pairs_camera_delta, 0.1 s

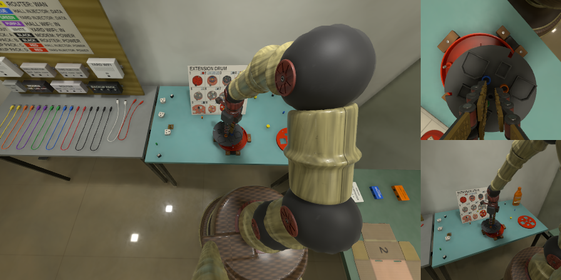R 92 -50 882, -1 46 89, -68 65 -34, 12. Base. Camera 856, 0 -45 -89

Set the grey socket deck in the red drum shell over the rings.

position x=+21 y=+3 z=+8 rotation rx=+0.2 ry=+5.9 rz=+11.3 grip=-12
